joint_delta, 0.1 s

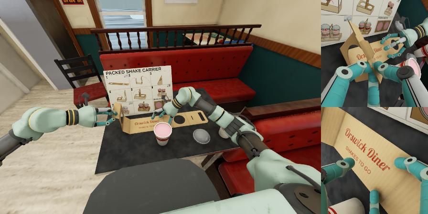R joints 51 33 -51 91 -120 90 -74, 522 -75 31, 0 64 -77, 0 -77 -64, 75, tips 0 -46 146, 40 23 146, -40 23 147. L joints 47 61 -47 123 -109 52 -42, 490 154 162, 42 -74 -52, 0 -57 82, 0, tips 0 6 146, 5 -5 145, -4 -5 145. Torso joints 348. Base. Camera 105 -13 566, 70 -12 -71, -17 -99 0

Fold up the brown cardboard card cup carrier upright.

R499499500498500499499504t500501500i502503500m499502500 L498500500502498499502549t500473480i471518469m530519468 B500500500
